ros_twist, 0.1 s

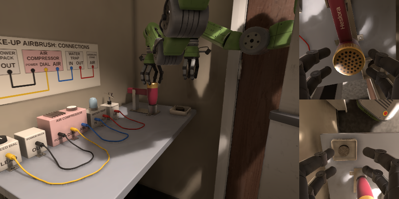R 463 -119 1010, 0 0 -100, -57 82 0, 46, tips 18 -32 146, 18 31 146, -18 31 146, -18 -31 146. L 592 36 978, 0 0 -100, 34 -94 0, 62, tips 18 39 147, 18 -39 146, -18 -40 146, -18 39 146. Base. Camera -240 494 1107, 86 -46 -23, -47 -88 0

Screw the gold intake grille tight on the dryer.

right_twist: {linear: {x: 0.000, y: 0.000, z: 0.000}, angular: {x: 0.00, y: 0.00, z: 0.00}}
right_gripper: {position: 0.046}
right_thumb: {thumb_x: 0.000, thumb_y: 0.000, thumb_z: 0.000}
right_index: {index_x: 0.000, index_y: 0.000, index_z: 0.000}
right_middle: {middle_x: 0.000, middle_y: 0.000, middle_z: 0.000}
right_ring: {ring_x: 0.000, ring_y: 0.000, ring_z: 0.000}
left_twist: {linear: {x: -0.019, y: 0.037, z: 0.087}, angular: {x: 0.00, y: -0.03, z: 0.20}}
left_gripper: {position: 0.062}
left_thumb: {thumb_x: 0.000, thumb_y: 0.000, thumb_z: 0.000}
left_index: {index_x: 0.000, index_y: 0.000, index_z: 0.000}
left_middle: {middle_x: 0.000, middle_y: 0.000, middle_z: 0.000}
left_ring: {ring_x: 0.000, ring_y: 0.000, ring_z: 0.000}
cmd_vel: {linear: {x: 0.000, y: 0.000}, angular: {z: 0.00}}
